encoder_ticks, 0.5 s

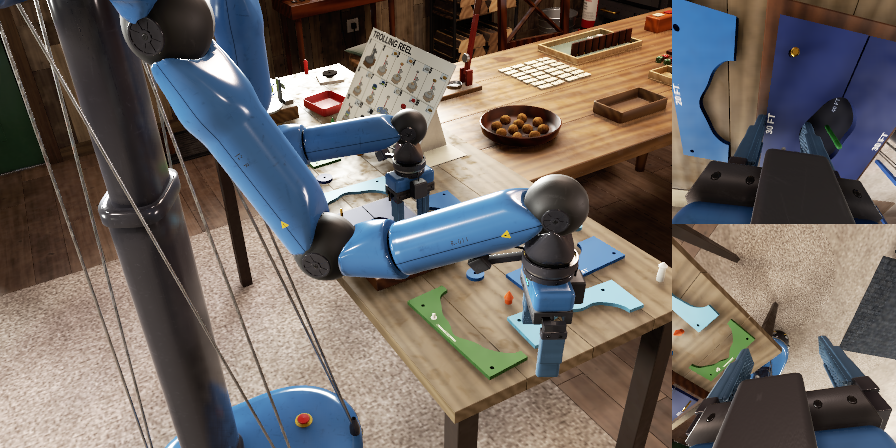R joints 13 23 92 0 -115 -13, 548 -328 178, 0 0 -100, 0 -100 0, 94. L joints -3 -8 107 0 -99 -58, 384 200 46, 0 0 -100, -87 -49 0, 50. Torso joints 777. Base. Camera 357 -1011 830, -10 83 -54, 99 6 -8
2202,2312,3090,2048,742,1894,94,2016,1953,3270,2049,922,1391,50,777,0,0,2048

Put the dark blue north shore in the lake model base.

2202,2312,3090,2048,742,1894,94,2016,1954,3272,2049,919,1391,65,777,0,0,2048
